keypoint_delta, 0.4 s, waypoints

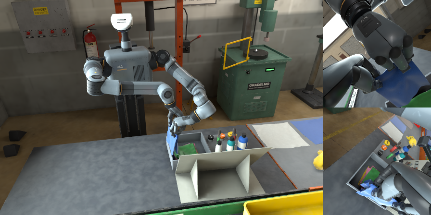R 35 757 1110, -33 94 -5, 94 33 12, 0, tips 16 35 125, 24 52 125, 6 51 126, -14 42 56. L 47 760 1024, -33 94 -5, 94 33 11, 0, tips 17 -37 124, 24 -54 126, 6 -52 124, -14 -43 56. Base. Camera 1782, -2 50 87, 100 4 0

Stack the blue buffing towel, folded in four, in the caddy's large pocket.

R498516500500501501492498500t505532486i499485493m500485491r500500501 L498515499496499500496498500t504471487i499517493m500512493r500500500 B500500500
